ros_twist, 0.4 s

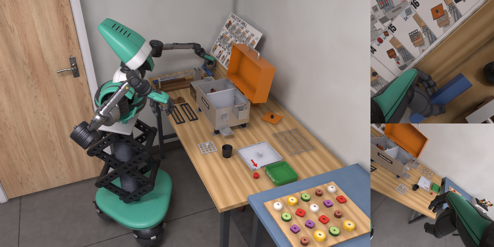R 309 -366 399, 0 0 -100, 94 33 0, 34, tips 15 22 125, 24 71 125, 7 71 125, -10 40 66, -21 39 59. L 456 743 49, 0 1 -100, -93 -37 0, 30, tips 21 -5 125, 24 -50 122, 6 -50 118, -10 -40 66, -22 -38 59. Base. Camera 596 -1640 1265, -12 81 -58, 99 12 -4

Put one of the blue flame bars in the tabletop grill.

right_twist: {linear: {x: 0.000, y: 0.000, z: 0.000}, angular: {x: 0.00, y: 0.00, z: 0.00}}
right_gripper: {position: 0.034}
right_thumb: {thumb_x: 0.000, thumb_y: 0.000, thumb_z: 0.000}
right_index: {index_x: 0.000, index_y: 0.000, index_z: 0.000}
right_middle: {middle_x: 0.000, middle_y: 0.000, middle_z: 0.000}
right_ring: {ring_x: 0.000, ring_y: 0.000, ring_z: 0.000}
right_little: {little_x: 0.000, little_y: 0.000, little_z: 0.000}
left_twist: {linear: {x: 0.000, y: -0.003, z: 0.228}, angular: {x: -0.01, y: 0.00, z: 0.00}}
left_gripper: {position: 0.014}
left_thumb: {thumb_x: 0.000, thumb_y: 0.000, thumb_z: 0.000}
left_index: {index_x: 0.000, index_y: 0.000, index_z: 0.000}
left_middle: {middle_x: 0.000, middle_y: 0.000, middle_z: 0.000}
left_ring: {ring_x: 0.000, ring_y: 0.000, ring_z: 0.000}
left_little: {little_x: 0.000, little_y: 0.000, little_z: 0.000}
cmd_vel: {linear: {x: 0.000, y: 0.000}, angular: {z: 0.000}}
